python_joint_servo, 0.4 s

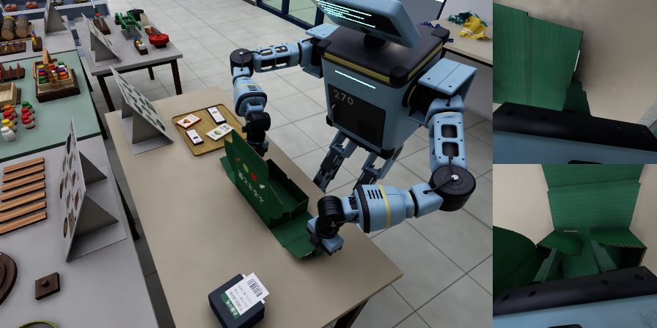R joints 108 32 -105 100 74 -70 -20, 515 -134 83, 18 2 -98, -98 -4 -18, 56. L joints 94 40 -91 80 78 -76 34, 550 271 24, -1 1 -100, 13 99 1, 0. Torso joints 446. Base. Camera 1051 527 888, -45 -58 -68, -79 62 -1
right.servo_j([1.888, 0.558, -1.826, 1.749, 1.288, -1.222, -0.346])
right.gripper.move(0.056)
left.servo_j([1.641, 0.699, -1.591, 1.398, 1.368, -1.324, 0.600])
left.gripper.move(0.000)
torso.move(0.446)
base.move(0.000, 0.000, 0.000)

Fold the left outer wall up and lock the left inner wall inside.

right.servo_j([1.877, 0.555, -1.833, 1.741, 1.285, -1.215, -0.349])
right.gripper.move(0.057)
left.servo_j([1.718, 0.693, -1.566, 1.496, 1.430, -1.387, 0.684])
left.gripper.move(0.026)
torso.move(0.445)
